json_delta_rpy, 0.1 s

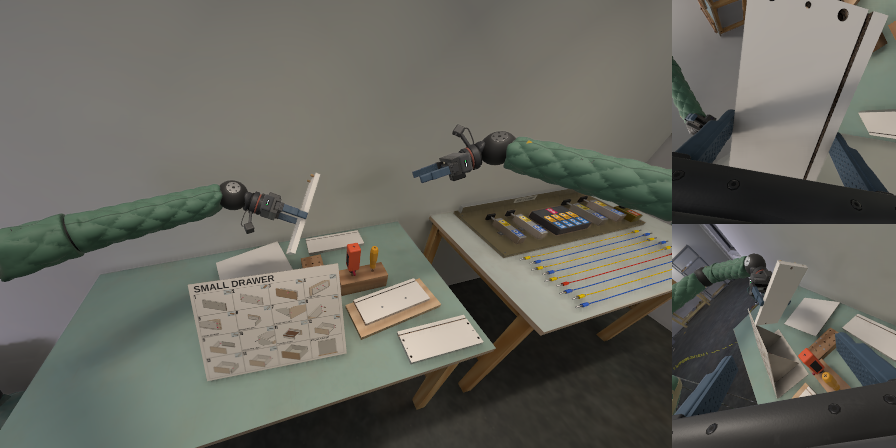R 778 -252 478, -1 92 -39, 92 -14 -36, 110. L 749 111 345, 0 -91 -41, 62 32 -71, 100. Base. Camera 151 -1 800, 78 0 -62, 0 -100 0

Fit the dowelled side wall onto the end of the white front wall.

{"right": {"position": {"x": 6.2, "y": 6.1, "z": 1.9}, "rotation": {"roll": 2.2, "pitch": 3.5, "yaw": -0.8}}, "left": {"position": {"x": 2.0, "y": -22.3, "z": 9.5}, "rotation": {"roll": -2.6, "pitch": 0.7, "yaw": -0.1}, "grip": 0.81}}
